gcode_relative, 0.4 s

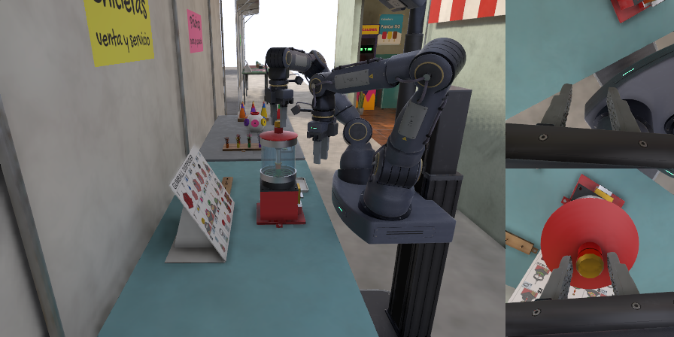R 388 -75 370, 0 0 -100, -55 84 0, 41. L 271 129 302, 0 -1 -100, -58 -81 1, 42. Base. Camera 484 1148 641, 0 -94 -34, -100 1 -2

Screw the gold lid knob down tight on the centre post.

T1 G91 G1 X0.2 Y0.8 Z0.9 A0.0 B0.0 C0.5 S1.5
